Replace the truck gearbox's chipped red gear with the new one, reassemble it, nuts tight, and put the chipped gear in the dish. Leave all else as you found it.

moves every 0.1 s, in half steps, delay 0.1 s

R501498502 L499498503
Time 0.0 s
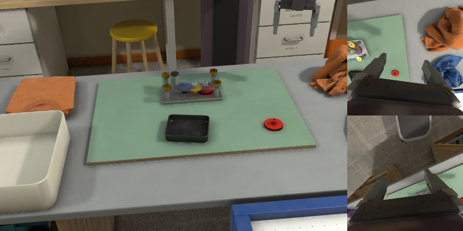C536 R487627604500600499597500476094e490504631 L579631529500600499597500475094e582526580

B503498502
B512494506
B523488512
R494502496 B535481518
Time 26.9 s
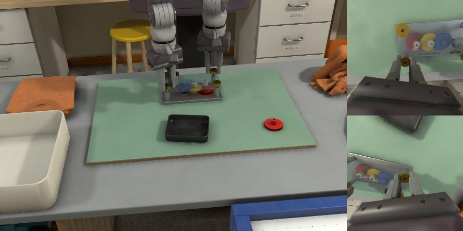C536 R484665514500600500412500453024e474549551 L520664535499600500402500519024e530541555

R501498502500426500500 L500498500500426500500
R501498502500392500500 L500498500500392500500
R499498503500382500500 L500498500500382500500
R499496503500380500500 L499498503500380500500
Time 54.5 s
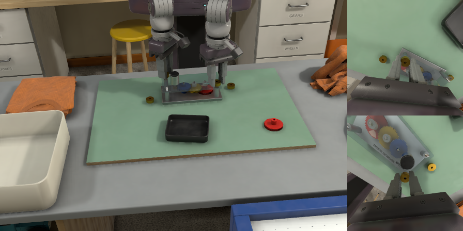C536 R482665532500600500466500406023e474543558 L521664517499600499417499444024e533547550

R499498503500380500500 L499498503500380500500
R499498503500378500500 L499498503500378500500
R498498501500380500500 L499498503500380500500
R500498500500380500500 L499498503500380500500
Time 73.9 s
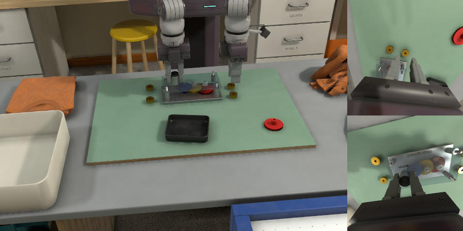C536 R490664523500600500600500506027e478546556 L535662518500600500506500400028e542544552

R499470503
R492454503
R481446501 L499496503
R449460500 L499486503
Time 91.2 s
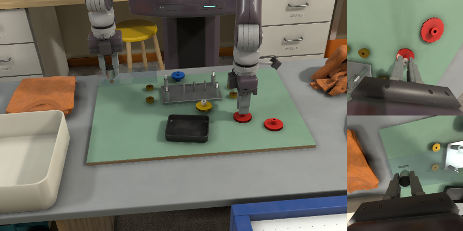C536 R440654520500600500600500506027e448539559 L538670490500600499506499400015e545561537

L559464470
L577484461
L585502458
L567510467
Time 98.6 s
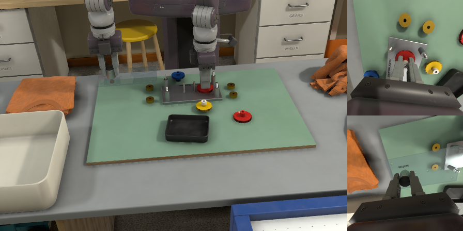C536 R440654520501600499600500506027e448539559 L513672525499600499507499400015e526552552

hold
hold
L501498502500500500513
hold
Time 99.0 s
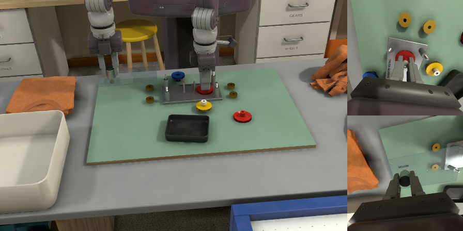C536 R440654520501600500600500506027e448539559 L513673525499600499507500400015e526552552

hold
hold
L503498501
L503490501
L501478502
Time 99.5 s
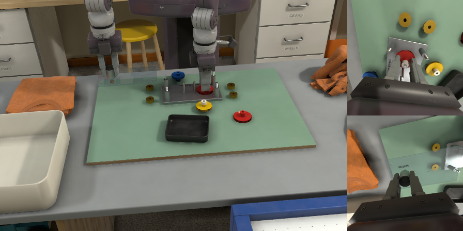C536 R440654520501600500600499506027e448539559 L513672525500600500507500400028e526552552

L500458496
L500440487
L496452459
L493482430
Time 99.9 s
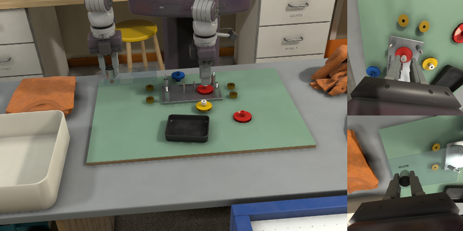C536 R440654520501600500600499506027e448539559 L512663523499600499507499400028e528546554

L492502415
L492510420
L494510443
L498506465
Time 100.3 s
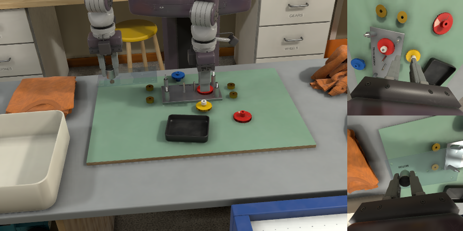C536 R440655520500600500600500506027e448539559 L510663506500600500507500400028e528553546

L500500483
hold
hold
L501508502
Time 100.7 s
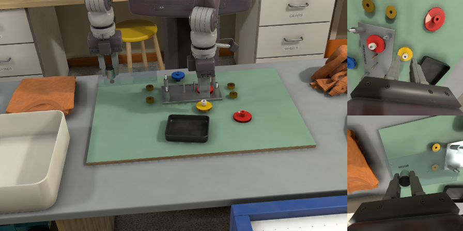C536 R440654520501600500600500506027e448539559 L510664502500600500507500400028e528555545

L501520502
L501534502
L501542502
L501536502
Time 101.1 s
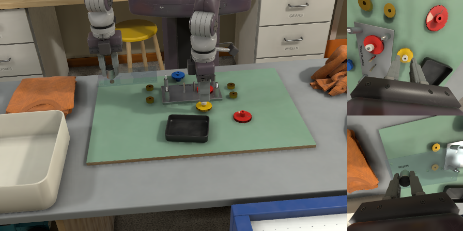C536 R440654520501600499600500506027e448539559 L510669502500600500507500400028e527560543

L501524502
L501510502
hold
hold
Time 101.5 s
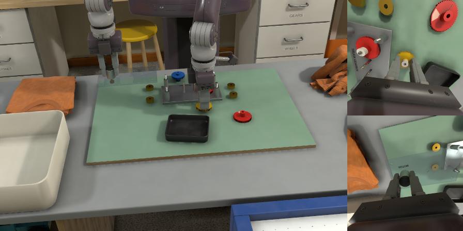C536 R440654520501600500600499506027e448539559 L510674502500600500507500400028e527562542

L501498502498500501481
hold
hold
hold
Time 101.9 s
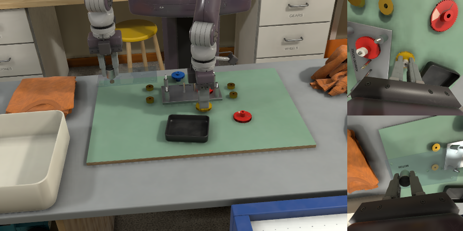C536 R440654520501600500600499506027e448539559 L510674502499600499507499400015e527562542

hold
L503488501
L501474502
L500454511
L496442525
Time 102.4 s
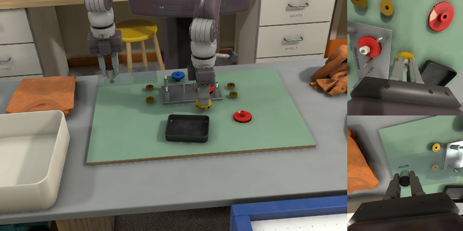C536 R440655520501600500600499506027e448539559 L510669503499600499507499400015e527558544

L487450552
L481468575
L479480582
L481488575
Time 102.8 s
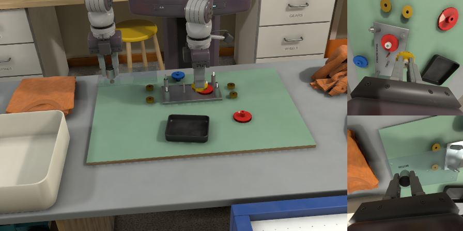C536 R440654521501600500600499506027e448539559 L506661517499600498507498400015e526548553

L486492554
L493496534
L497498516
hold
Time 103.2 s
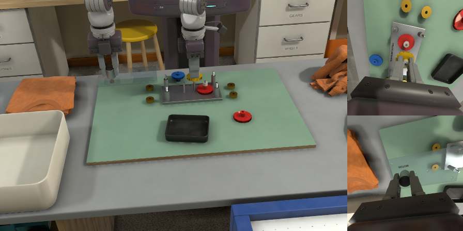C536 R440654520501600500600499506027e448539559 L504660525499600499507499400015e524545558

hold
hold
L501500504
L501504504
L501508504
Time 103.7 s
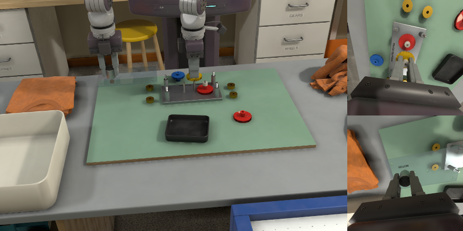C536 R440654520501600500600499506027e448539559 L504661525499600499507499400015e524545557

L501510502
L501510502
L501510502
L501510502
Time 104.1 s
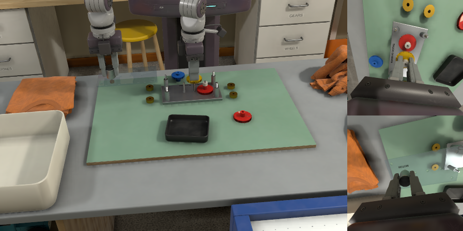C536 R440654520501600500600499506027e448539559 L504664525499600499507499400015e523547556

L501510502
L503510501
L503508501
L501508502
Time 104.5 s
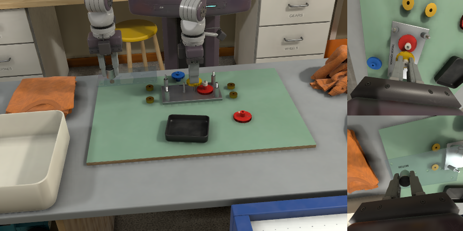C536 R440654520501600500600499506027e448539559 L504666525499600499507499400015e523549555

L501510502
L501510502
L501510502
L501510502
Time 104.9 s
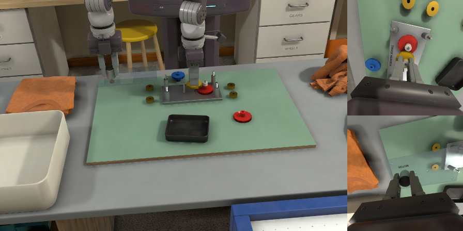C536 R440654520501600500600499506027e448539559 L504669525499600499507499400015e522551554

L503510501
L503508501
L501510502
L501510502
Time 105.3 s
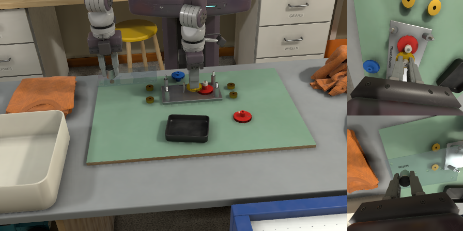C536 R440654520501600500600499506027e448539559 L504671525499600499507499400015e521552553

hold
hold
hold
L501498502500502500513
hold
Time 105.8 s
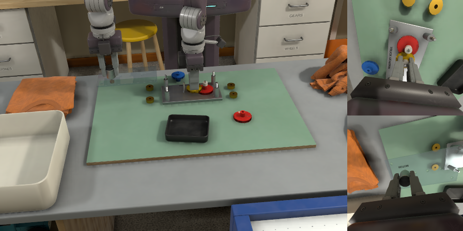C536 R440654520501600500600499506027e448539559 L504672525499600499507499400016e521553553

L503498501500500500500
hold
L501496502
L501486502
L500472504
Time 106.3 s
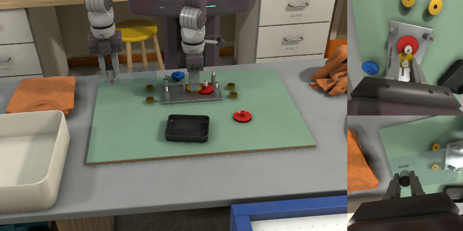C536 R440654520501600500600499506027e448539559 L504671525499600499506499400028e521552554

L495452515
L486442531
L471466555
L459494575
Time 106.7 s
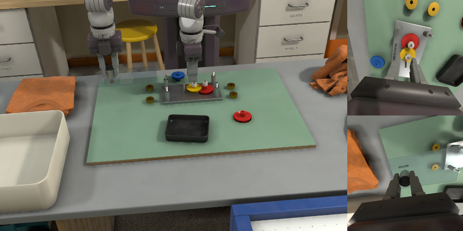C536 R440654520501600500600500506027e448539559 L501662529499600499506499400028e521544561

L456510578
L462512570
L472510551
L485506533
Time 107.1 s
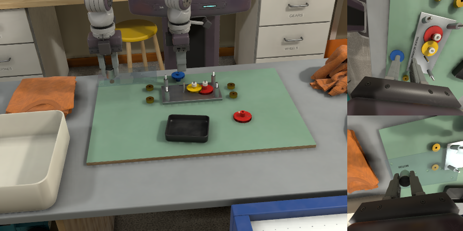C536 R440654520501600500600499506027e448539559 L492664544500600499506499400028e514544568

L494502517
hold
hold
L503502501
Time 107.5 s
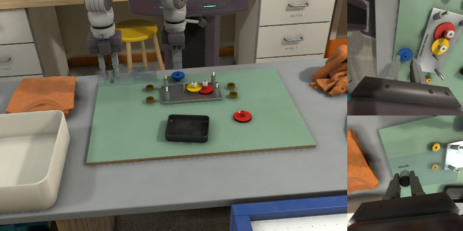C536 R440654520501600500600499506027e448539559 L491664547499600499506499400028e513544568

L503516501
L503528501
L503534501
L503530501
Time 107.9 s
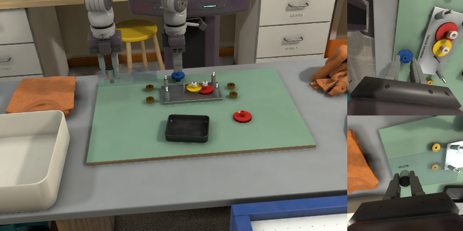C536 R440654520501600499600499506027e448539559 L491669547500600500506500400028e512548566

L503520503
hold
L501500502
hold
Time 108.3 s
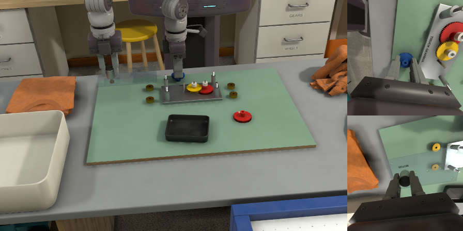C536 R440654520501600500600499506027e448539559 L491672547499600499506499400028e511551565

L501498502500500500482
hold
hold
hold
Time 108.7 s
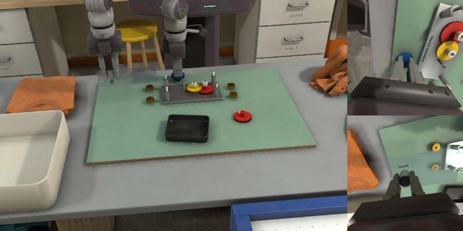C536 R440654520501600500600499506027e448539559 L491672547499600499506500400015e511551565

L503492501
L503482501
L503466497
L504446488
L508444465
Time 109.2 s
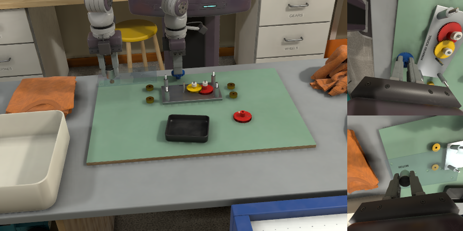C536 R440655520501600500600499506027e448539559 L491667546499600499506499400015e514545567

L513460438
L518476421
L518486421
L515492437
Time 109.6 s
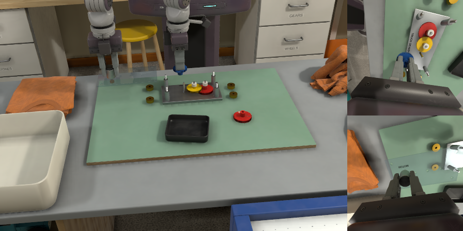C536 R440655520501600499600499506027e448539559 L494659533499600500506500400015e519544561

L510494458
L507496478
hold
L502498499
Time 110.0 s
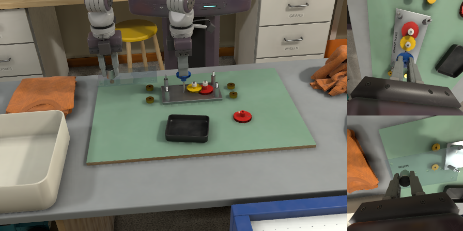C536 R440654520501600499600499506027e448539559 L496658525499600500506500400015e520545559

hold
hold
L501500502
L501506502
L501508502
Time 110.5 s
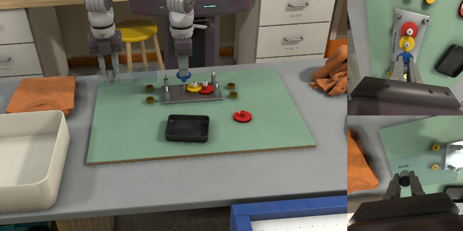C536 R440654520501600500600499506027e448539559 L496659524500600499506500400015e520546558

L501510502
L501510502
L501510502
L501510502
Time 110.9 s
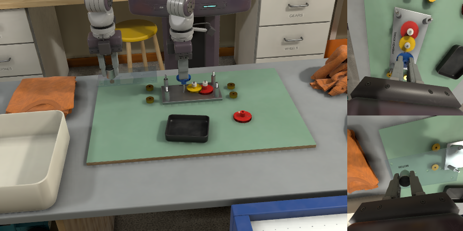C536 R440654520501600499600499506027e448539559 L495662524500600499506499400015e519548557

L501510502
L501510502
L503508501
L503508501
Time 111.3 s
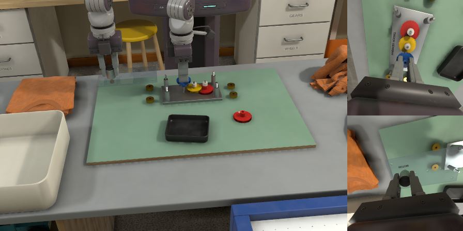C536 R440654520501600500600500506027e448539559 L495664524500600499506499400015e518549557

L501510502
L501512502
L501510502
L501508502
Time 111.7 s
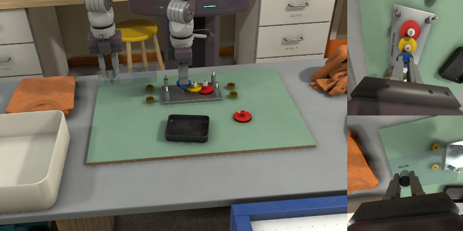C536 R440654520501600500600499506027e448539559 L495667524500600500506500400015e518551556

L501508502
L503510501
L503510501
L501508502
